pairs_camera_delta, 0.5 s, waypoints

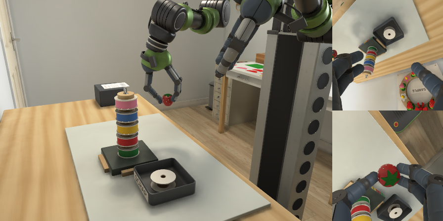R 2 -40 811, 27 92 28, 94 -19 -28, 26, tips 0 -22 145, 12 22 146, -12 21 147. L 109 -87 498, -42 80 42, -28 33 -90, 76, tips 0 47 145, 12 -46 147, -12 -46 147. Base. Camera 388, 0 -94 -34

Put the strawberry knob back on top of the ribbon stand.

R: position x=-37 y=-66 z=-74 rotation rx=+0.3 ry=-28.2 rz=-10.5 grip=-15 thumb thumb_x=+0 thumb_y=+11 thumb_z=-3 index index_x=+0 index_y=-9 index_z=-2 middle middle_x=+0 middle_y=-11 middle_z=-3 | L: position x=+0 y=+0 z=-1 rotation rx=-0.1 ry=+0.0 rz=+0.0 grip=+1 thumb thumb_x=+0 thumb_y=+0 thumb_z=+0 index index_x=+0 index_y=+0 index_z=+0 middle middle_x=+0 middle_y=+0 middle_z=+0 | base forward=+0 left=+0 turn_left=+0.0
